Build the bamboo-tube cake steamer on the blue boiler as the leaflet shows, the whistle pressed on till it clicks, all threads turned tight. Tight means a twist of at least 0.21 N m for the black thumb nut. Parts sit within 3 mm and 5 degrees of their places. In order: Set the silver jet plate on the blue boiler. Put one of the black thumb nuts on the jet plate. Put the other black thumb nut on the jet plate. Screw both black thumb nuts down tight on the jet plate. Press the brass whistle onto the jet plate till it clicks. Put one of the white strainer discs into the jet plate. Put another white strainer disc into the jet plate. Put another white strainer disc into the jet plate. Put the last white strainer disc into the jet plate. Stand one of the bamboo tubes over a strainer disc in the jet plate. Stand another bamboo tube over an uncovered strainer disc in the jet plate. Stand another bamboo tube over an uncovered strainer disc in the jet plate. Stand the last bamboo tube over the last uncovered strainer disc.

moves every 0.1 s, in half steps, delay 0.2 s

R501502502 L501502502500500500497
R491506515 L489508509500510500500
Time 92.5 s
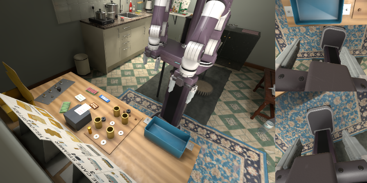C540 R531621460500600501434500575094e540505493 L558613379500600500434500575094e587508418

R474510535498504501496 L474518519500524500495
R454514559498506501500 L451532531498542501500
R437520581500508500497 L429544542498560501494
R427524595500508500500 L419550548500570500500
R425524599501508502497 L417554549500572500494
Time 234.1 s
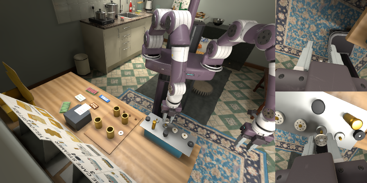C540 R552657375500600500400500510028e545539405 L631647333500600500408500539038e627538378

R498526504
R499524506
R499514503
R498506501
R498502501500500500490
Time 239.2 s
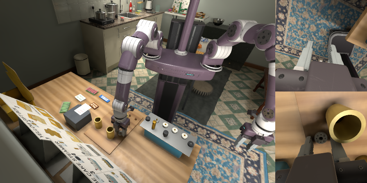C540 R488685371500600500414500551041e500566399 L631647333500600500408500539038e627538378

hold
hold
R500498500
R500476500
R506450501
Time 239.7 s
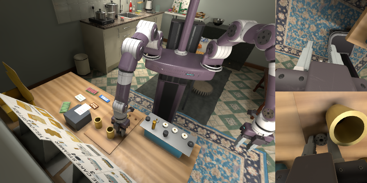C540 R488685372500600500414500551029e500566399 L631647333500600500408500539038e627538378

R530430510502496499500
R559420515502490499500
R585426520502488499500
R600438525502486499500
R606442526501484497500
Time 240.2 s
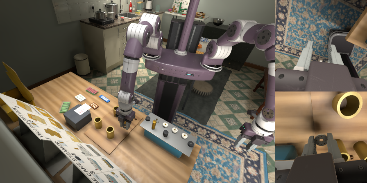C540 R497668373499600499412500547029e505552401 L631647333500600500408500539038e627538378

R607442525501484497500
R606442526503484498500
R604446527503484498500
R600468525501486497500
R588494521501488497500
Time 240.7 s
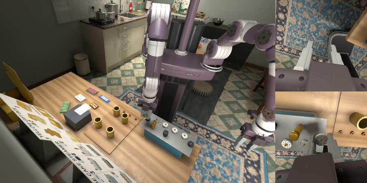C540 R525651380499600499406499534029e525534408 L631647333500600500408500539038e627538378

R552526512
R516548507
R499536503
hold
R500502504
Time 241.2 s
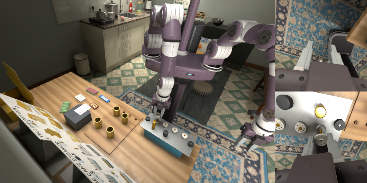C540 R540655383500600500404500527029e537534408 L631647333500600500408500539038e627538378

hold
hold
hold
R498522501
R499538503
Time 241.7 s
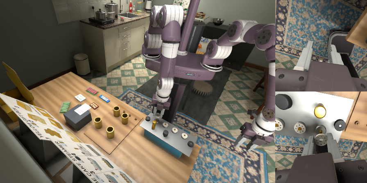C540 R540655384500600500404500527029e537534408 L631647333500600500408500539038e627538378

R501538502
R499530503
R499526503
R499524503
R499516503
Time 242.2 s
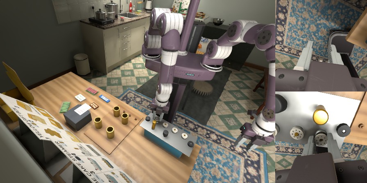C540 R540663383500600500404500527029e537540405 L631647333500600500408500539038e627538378

hold
hold
R499504503500498500510
hold
hold
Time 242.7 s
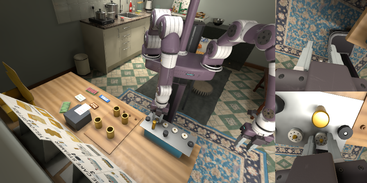C540 R540665383500600500404500527030e538543403 L631647333500600500408500539038e627538378

hold
R497486502
R497460502
R469458507500500500505
R420480519
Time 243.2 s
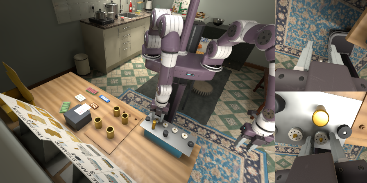C540 R540663384500600500403500526039e538542404 L631647333500600500408500539038e627538378

R385502524500502500505
R375514526
R375518526500500500504
R375520526
R389518526
